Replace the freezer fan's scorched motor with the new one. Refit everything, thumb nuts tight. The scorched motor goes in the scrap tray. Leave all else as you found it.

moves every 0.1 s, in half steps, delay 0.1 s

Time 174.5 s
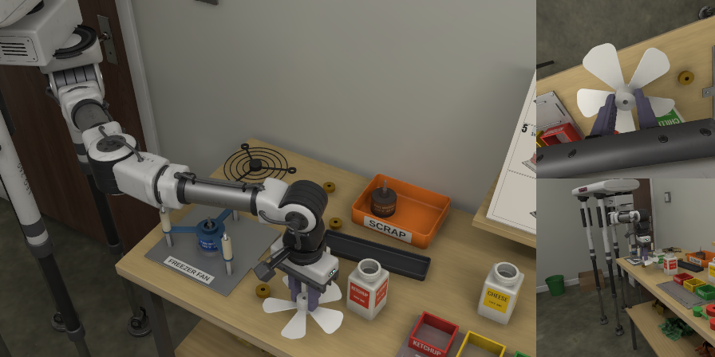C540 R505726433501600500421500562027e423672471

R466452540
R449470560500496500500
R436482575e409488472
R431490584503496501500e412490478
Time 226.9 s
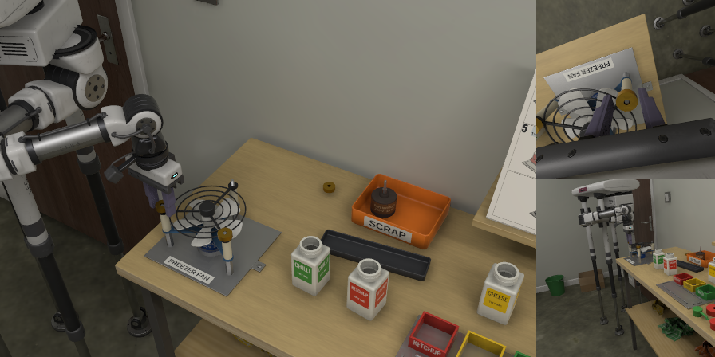C540 R434721491501600500414500551037e346674470

R500500500500386500500e502506499
R500500500500386500500e496486502
R500500500500386500500e500496500
R500500500500386500500e504512498
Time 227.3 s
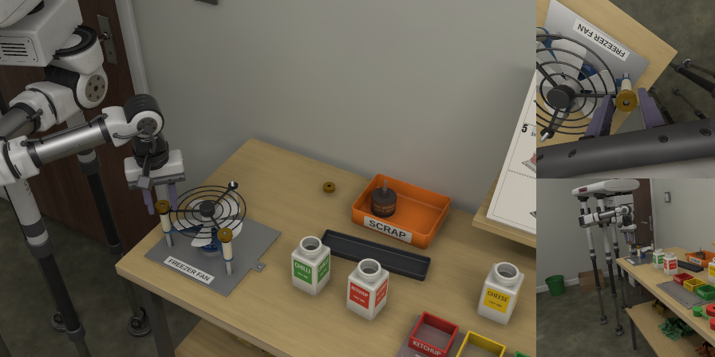C540 R434721491500600500402500478037e347676470

R500500500500386500500e498492501
R500500500500386500500e496484502
R498500501500388500500
R500500500500394500463e501522497
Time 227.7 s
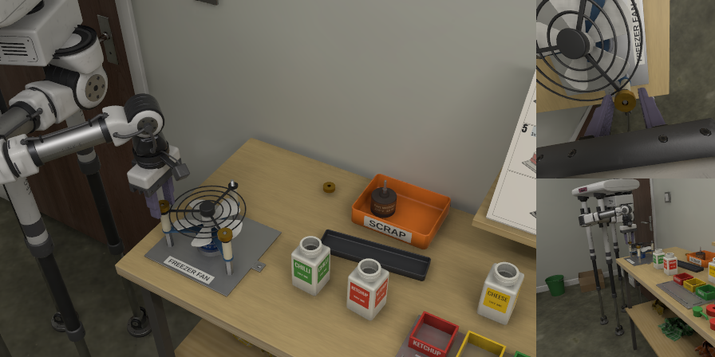C540 R434721491500600500463500407037e347675470

R502500499500434500500
R500498500500476500500
hold
hold
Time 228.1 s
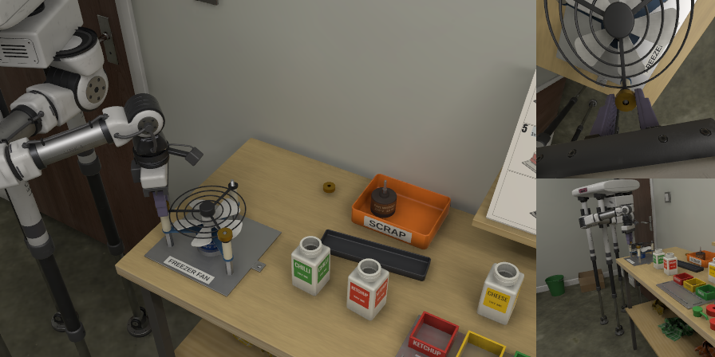C540 R434721492500600500512500401027e347678469

hold
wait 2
R499500498500552500500
R500500496500600500500e491474504
R500500496500618500500
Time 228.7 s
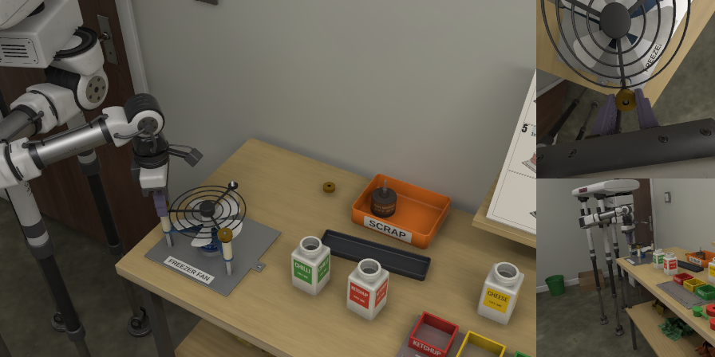C540 R434721492500600500498500400027e347678469

R500500496500622500500e492468506
R498500496500622500500
R499500498500620500500e491462509
R499500498500620500500
